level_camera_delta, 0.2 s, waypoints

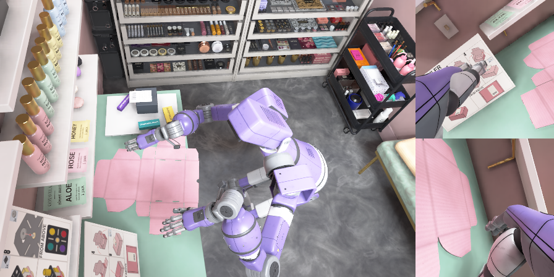R -220 1275 763, -46 80 39, -79 -17 -58, 96, tips 15 -12 123, 21 106 124, 4 106 125, -13 107 122. L 36 1076 326, 0 100 0, 98 0 18, 30, tips 55 -104 75, 26 -143 97, 5 -153 102, -17 -145 97. Base. Camera 2180, 7 84 54, 100 -8 0

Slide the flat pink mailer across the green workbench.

R514508506478523480500t500500500r500500500 L500500500500500500499t500500500i500499500m500500500r500500500 B500500500
